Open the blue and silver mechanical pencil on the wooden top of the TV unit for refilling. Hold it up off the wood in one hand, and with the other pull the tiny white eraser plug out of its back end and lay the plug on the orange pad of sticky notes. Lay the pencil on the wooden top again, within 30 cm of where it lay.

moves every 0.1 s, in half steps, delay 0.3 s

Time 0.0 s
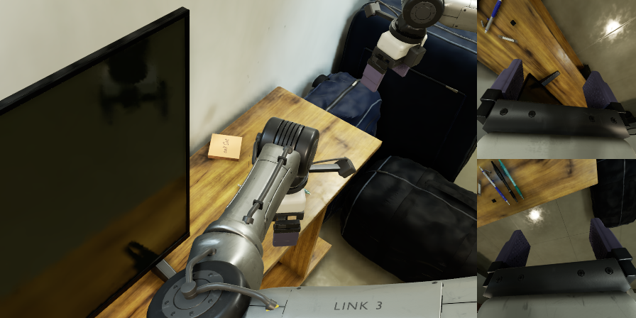C547 R587675470487599501575509566094e673632450 L529683383507599508506508401094e501623303

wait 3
R500498500e499506503 L500498500e497506499
Re500512504 Le496510500
Re501516506 Le494512501
Re501516506 Le494512501
Re499518507 Le493516499
Re499522507 Le493518499
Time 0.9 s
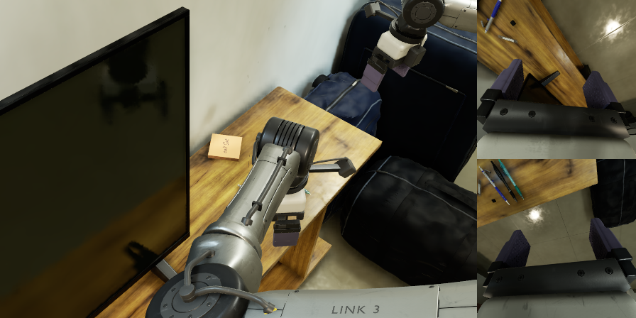C547 R587675470487599501575509566094e673633450 L529683383507599508506508400094e501624303

Re500524509 Le491520500
Re498526510 Le491522500
R500498500e498528510 Le492522502
Re496528509 Le492522502
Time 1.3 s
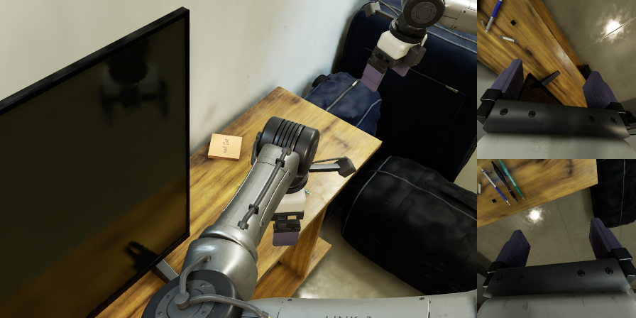C547 R587674470487599501575509566094e673637452 L529683383507599509506508401094e499627303

Re496528509 Le492522502
Re496528509 Le492522502
Re496528509 Le493522504
Re494528510 Le493522504
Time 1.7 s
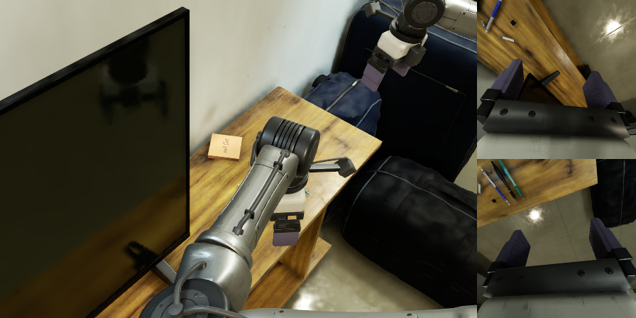C547 R587674470487599501575509566094e673642454 L529683383507599509506508401094e497631303

Re494528510 Le493522504
Re494528510 Le493522504
Re491528509 Le493522504
Re491530509 Le493522504
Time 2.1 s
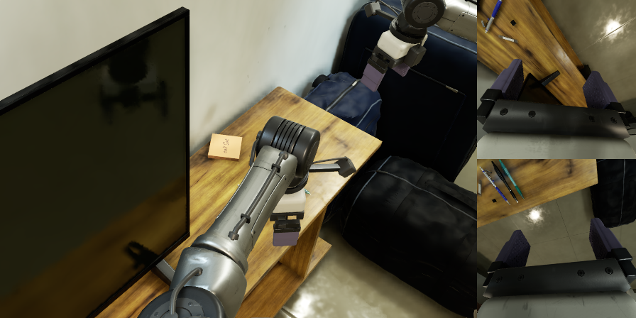C547 R587674470487599501575509566094e671649456 L529683383507599509506508401094e495637304

Re491530509 Le494524506
Re491530509 Le494522506
R500502500e491528509 Le494522506
Re490524507 L500502500e496518505
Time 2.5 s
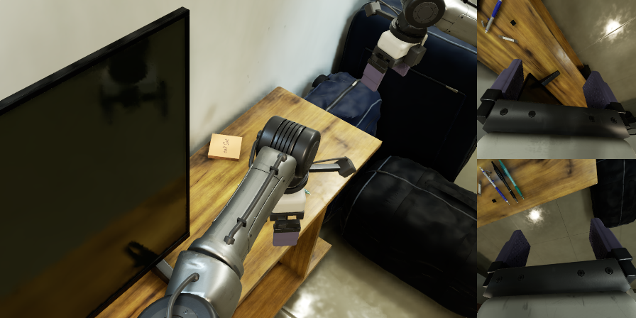C547 R587674470487599501575509566094e670654457 L529683383507599509506508401094e494641304

Re493518504 Le497514504
Re495512503 Le499510503
Re496510502 Le499508503
R500502500
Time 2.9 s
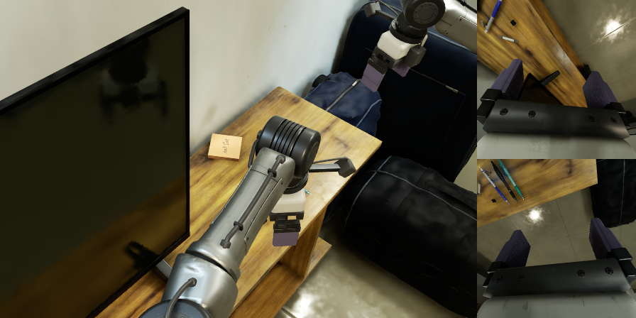C547 R587674470487599501575509566094e668660459 L529683383507599509506508401094e493645305

hold
hold
hold
R500502500497522499500e504488507 L500502500501522502500
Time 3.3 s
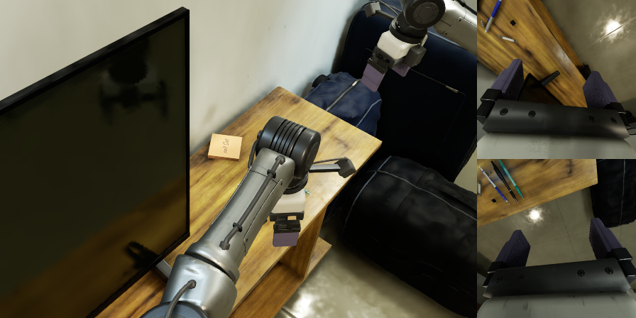C547 R587674470487599501575509566094e668662460 L529683383507599509506508401094e493647305

R500500500494548501500e514472513 L500502500504548503500
R500500500489576501500e520456517 L501500502506574506500
R500498500488594502500e519456515 L500500500506590508500
R501500502487602500500e512470510 L500500500506600508500
R500500500485604501500 L499500498506602508500
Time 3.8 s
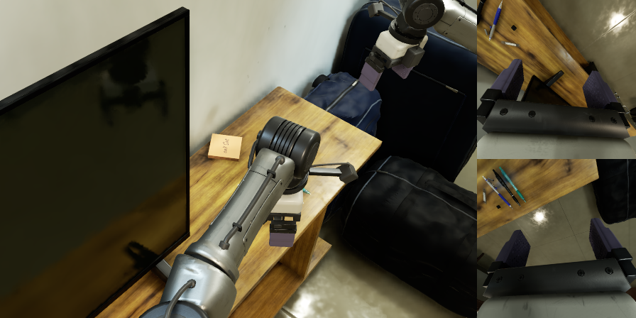C547 R587675470487599501587511547094e670657462 L529683383508599508484510402094e492646306

R499500498485604501500 L499500498508602507500
R499502498488604502500 L500502500508600507500
R500502500487604500500e503494501 L500500500506600508500e496482502
R501500502487604500500 L500500500507602510500
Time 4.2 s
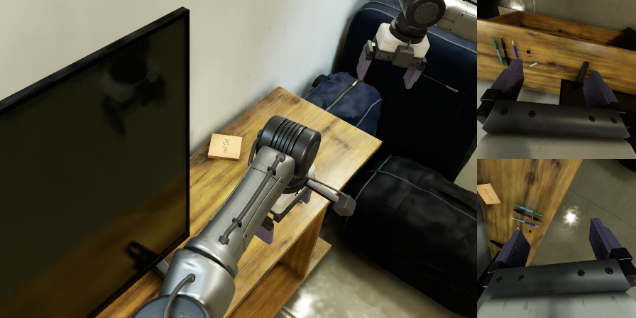C547 R587674470487599501596513476094e671654463 L529683383507599508423511437094e492643306

R502498504487606500500 L500500500509602509500
R499502498485604501500 L500500500508602507500
R499502498486604503500e504492503 L499500498506602508500
R500500500488604502500 L498500501506602508500
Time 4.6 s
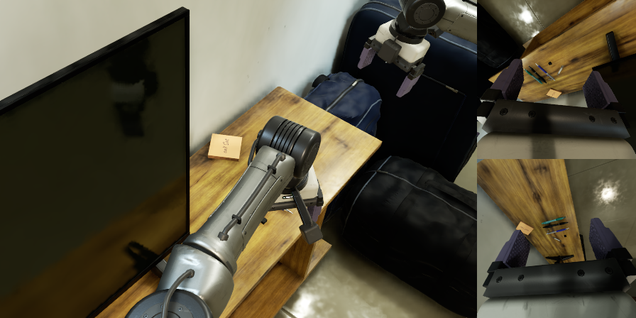C547 R587674470487599501561509422094e671653463 L529683383507599508400508495094e491640306

R502498504487604500500 L501500502507602510500
R500500500485604501500 L501500502506598508500e496482502
R499502498485604501500e501496502 L499500498506588508500
R499500498487602500460e505484504 L498500501506574508500
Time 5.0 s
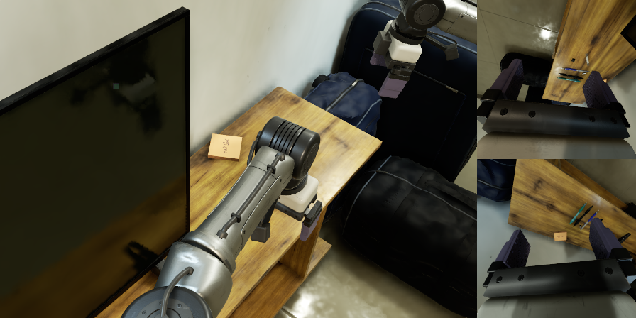C547 R587675470487599501491500400094e671653463 L529683383508599508423501563094e491639306

R501498502489592501460 L500506509504554516500
R500500500488578502460 L500512521502534526500
R496506497481554503500 L502522533503524532500
R490510494474534507460 L505532547504522534460
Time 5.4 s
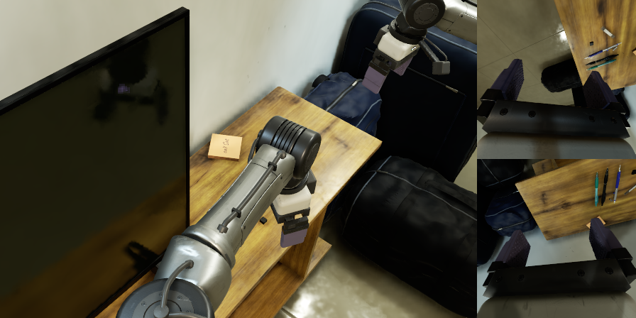C547 R587675470487599501421490440094e671653463 L529683384506599509480492598094e491635307

R484518491471522509460 L507540560504522534460
R478526489470520511460 L508542566506522533460
R471534488470520511460 L507542569506522533500
R467538486472522510463 L509542568504522534500
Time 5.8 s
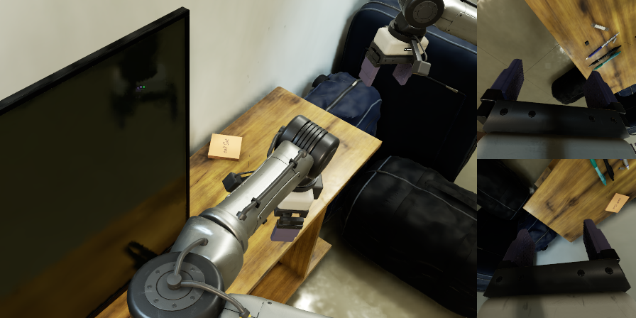C547 R586676469484599494406483471072e671655462 L529687390488599511499489599094e493635315

R467538486471522509500 L509542568504522534460
R468538487471520509500 L509544568506522533500
R468536487472520510500 L510544570506522533500
R467536486472522510500 L510542570506522533500
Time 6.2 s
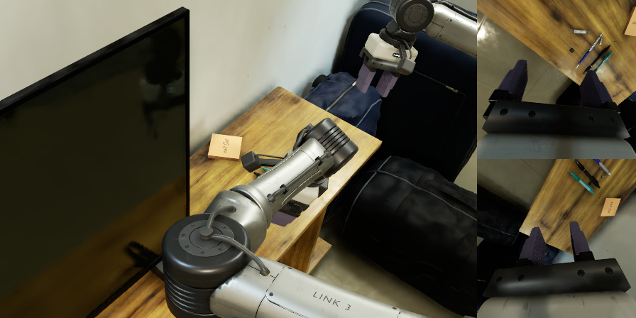C547 R581682467475594476405472490036e669661460 L531696404467593517517488598078e500637330

R468536487472522510500 L510540570506522533500
R467536488472522510500 L509542568503522532500
R469534489473520510500 L510540565504520529500
R473528492475516509500 L509534556505518527500
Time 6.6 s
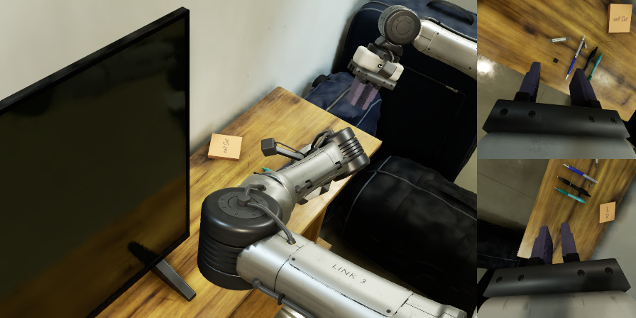C547 R573691464463584460407466514017e666670456 L533706420448581528537492592047e513641346

R481520494481512508500 L508524541504514520500
R486514496488508504500 L505516527502508512500
R494508497 L500508513501504506500
R497502499498502501500
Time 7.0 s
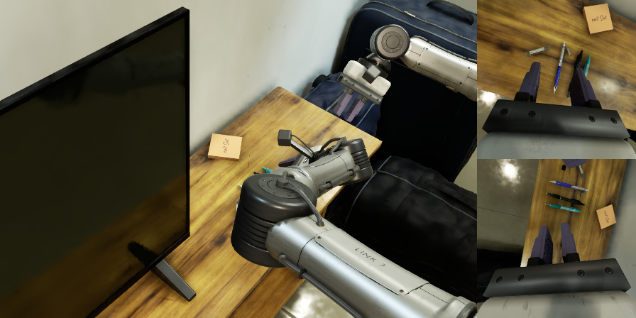C547 R567697462452573451412464533017e663676452 L535714432437568538551499586047e523646355

L500500500
R500500500
hold
hold
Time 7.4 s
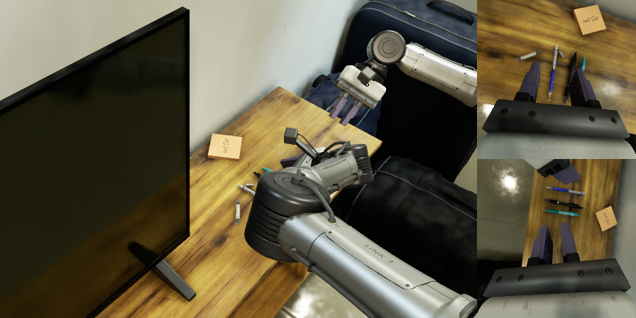C547 R566698461450570449414464536017e663677451 L535715435435565540553501585047e525647356

L495504503499500498477
L489510506
L483524511498500496500
L480536517497502495500
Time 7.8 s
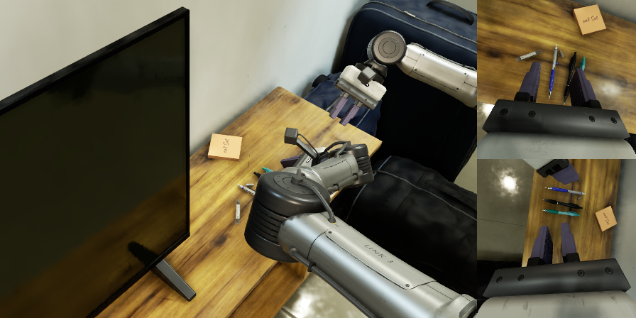C547 R566698461450570450414464536017e663677451 L535715435436565540553500585047e525647356

L478546518496502493500
L481552515
L490556507
L496556502e525528505
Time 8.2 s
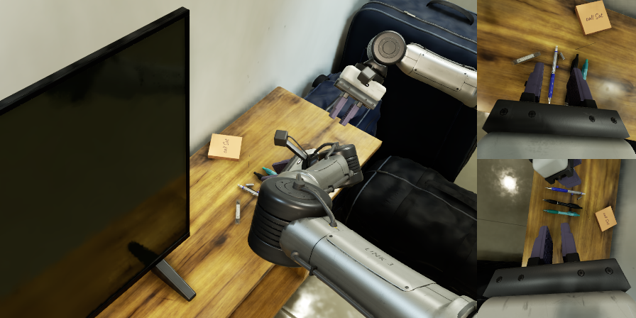C547 R566698461450570450414464536017e663677451 L531722438438568539554500584030e527651356

L503550501e526530502
L501540502e520534496
L500528500e513530491
L500514500e507524492
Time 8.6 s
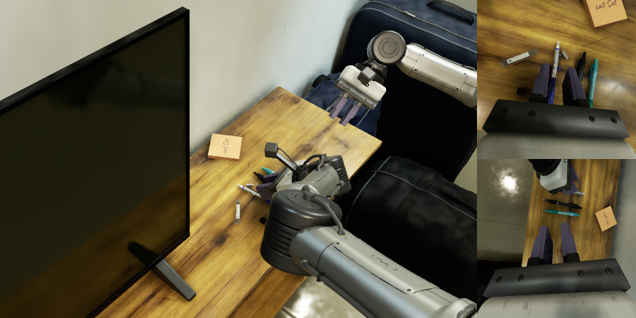C547 R566698461450570450414464536017e663677451 L529732439439569539554500584024e531656357

L499506498e502510495
hold
L500502500499500498500
L500502500499500498483
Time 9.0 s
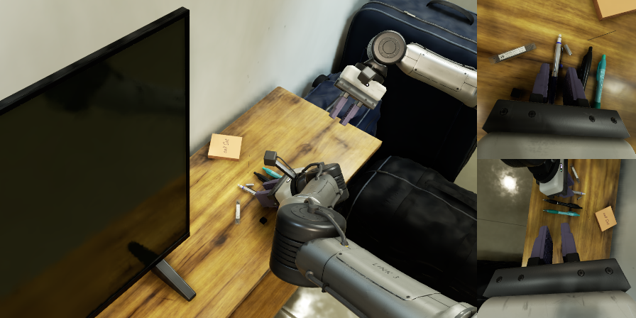C547 R566698461450570450414464536017e663677451 L529737439439569539554500584024e535662356

hold
hold
hold
hold
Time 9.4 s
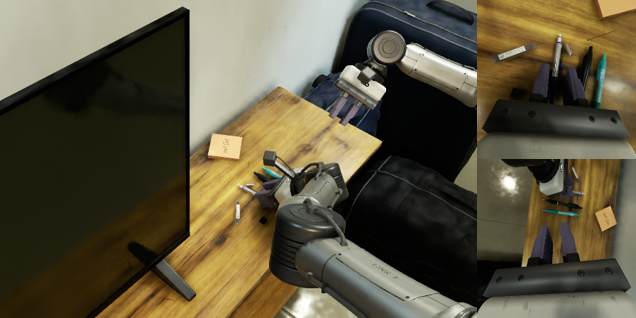C547 R566698461450570450414464536017e663677451 L529737439439569539554500584024e535662356

hold
hold
hold
L499500498500500500497
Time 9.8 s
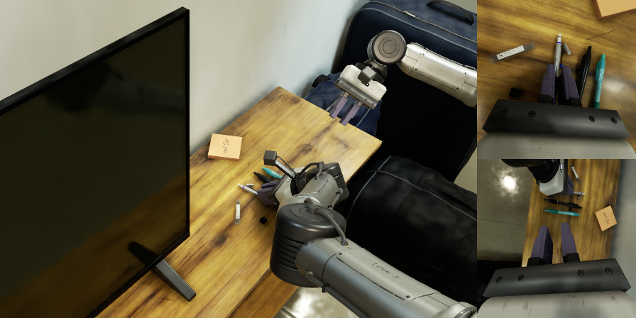C547 R566698461450570450414464536017e663677451 L529737440439569539554500584010e535662356

hold
hold
hold
hold
hold
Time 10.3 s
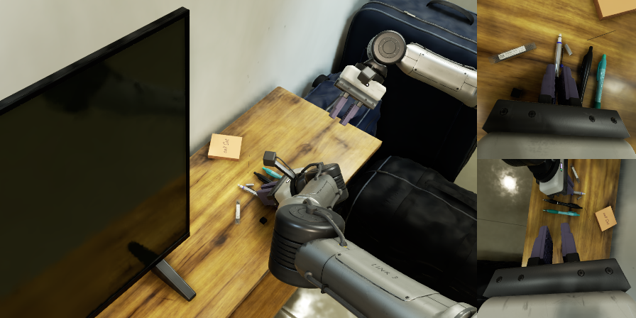C547 R566698461450570450414464536017e663677451 L529737439439569539554500584009e534662355

L500494500
L500484500
L500466500500502500500
L500448500501506502500
L501438502500516504500
L503438501501526506500
